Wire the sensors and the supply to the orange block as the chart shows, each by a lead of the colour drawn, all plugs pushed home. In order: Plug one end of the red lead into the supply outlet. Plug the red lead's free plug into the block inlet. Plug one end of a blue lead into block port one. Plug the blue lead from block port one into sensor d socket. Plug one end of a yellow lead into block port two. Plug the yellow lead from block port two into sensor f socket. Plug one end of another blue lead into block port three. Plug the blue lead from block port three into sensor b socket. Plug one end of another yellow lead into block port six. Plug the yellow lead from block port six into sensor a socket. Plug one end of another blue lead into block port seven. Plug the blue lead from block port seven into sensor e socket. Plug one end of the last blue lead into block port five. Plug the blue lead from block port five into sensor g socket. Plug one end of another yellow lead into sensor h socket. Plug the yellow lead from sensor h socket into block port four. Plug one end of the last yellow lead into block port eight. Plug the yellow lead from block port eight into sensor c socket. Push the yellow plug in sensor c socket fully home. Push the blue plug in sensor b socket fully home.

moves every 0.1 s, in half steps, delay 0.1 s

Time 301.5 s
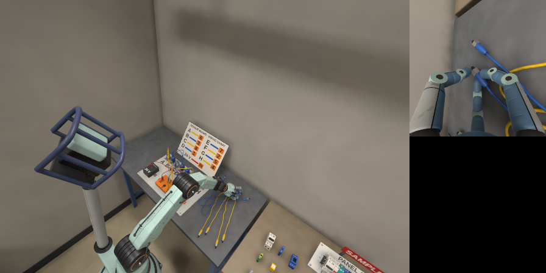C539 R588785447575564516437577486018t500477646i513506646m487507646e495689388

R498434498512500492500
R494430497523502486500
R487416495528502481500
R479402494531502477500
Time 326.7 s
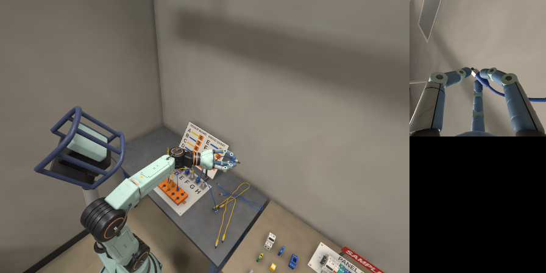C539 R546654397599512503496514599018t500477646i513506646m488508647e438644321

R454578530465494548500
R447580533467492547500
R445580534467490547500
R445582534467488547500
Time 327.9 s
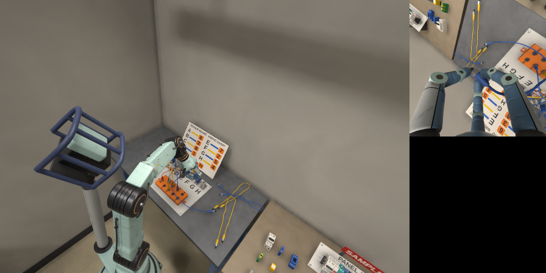C539 R507711420542590492431538562018t500477647i513506646m488508647e451645343

R446584537487476546500
R447586535489476549500
R449584535491474549500
R451582534495474550500
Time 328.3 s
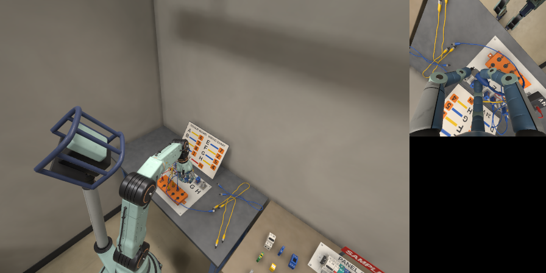C539 R493730427510599488411515543018t500477647i513506646m488508647e456649356

R453582532498474553500
R458580529502474553500
R462580528506474554500
R467578524512476555500
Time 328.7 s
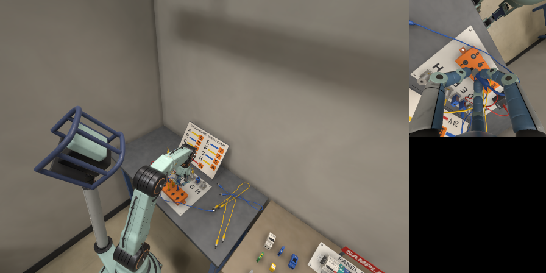C539 R482747434473595486406477523018t500477647i513506646m488508647e464656370

R472574521516478556500
R477574516520480557500
R483570513521484551500
R490564508513490531500
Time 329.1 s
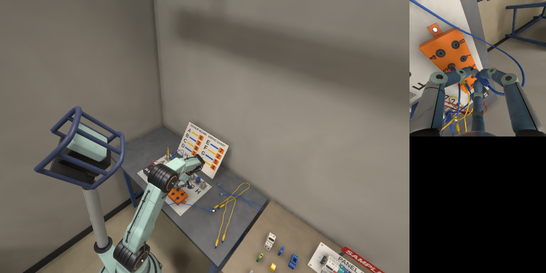C539 R475763438439579490421439504018t500477647i513506646m488508647e475667381

R497556504504498511500
R498542500
R500528498
R502516498
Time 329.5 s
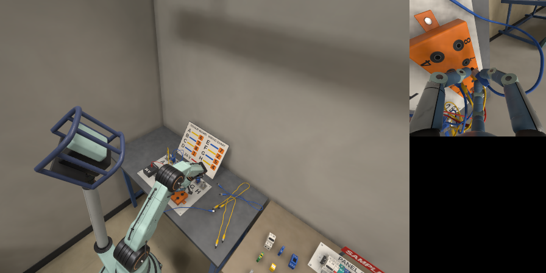C539 R474772439435576491424435501018t500477647i513506646m488508647e478672385

hold
R500500500
hold
hold
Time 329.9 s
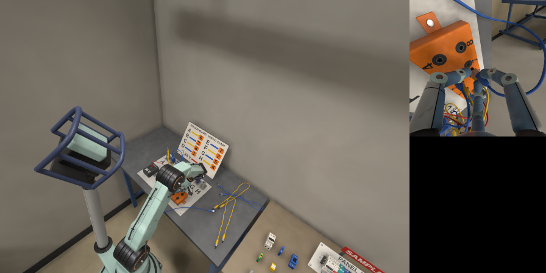C539 R474773439435576491424435502018t500477647i513506646m488508647e478672386

hold
hold
hold
hold
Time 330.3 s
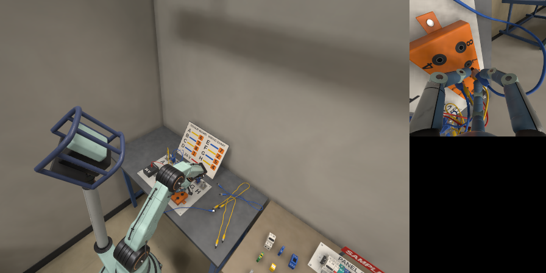C539 R474773439435576491424435502018t500477647i513506646m488508647e478672386

hold
R502510498502498502500
R505518497501498504500
R503516496
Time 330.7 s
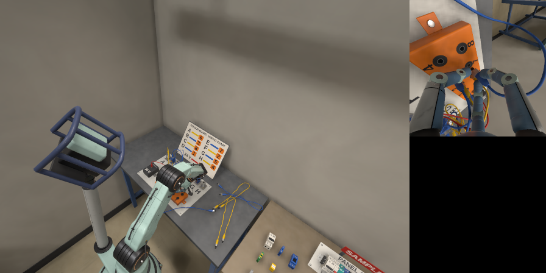C539 R475775438434575491425434501018t500477647i513506646m488508647e479674386

R500510498
R498508500
R495508503
R495508503
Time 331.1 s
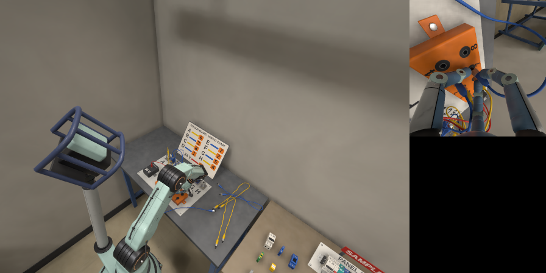C539 R474776438434575491425434501018t500477647i513506646m488508647e480674387

R496506501
R498504500
R500504500
R502504500
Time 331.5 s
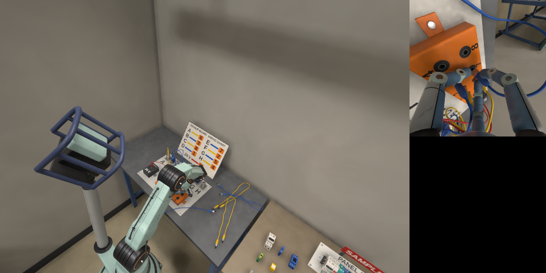C539 R474777438434575491425434501019t500477647i513506646m488509647e480675388

hold
hold
hold
hold
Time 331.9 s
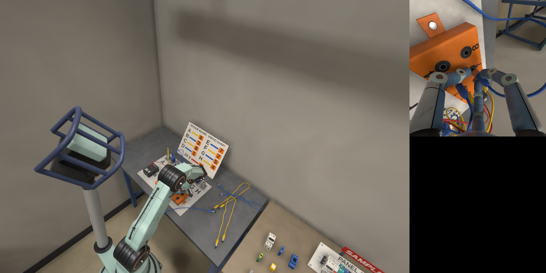C539 R474777439434575491425434501019t500477647i512506646m488509647e480675388

R500504500501502492500
R502506500503500484500
R502508498501500484500
R500510500500500490500
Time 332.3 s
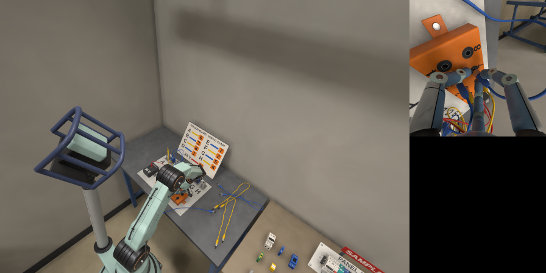C539 R474778439439579492421439500019t500477647i513507646m488510647e478673386

R500508500
R500506500500500498500
hold
Rt500499501
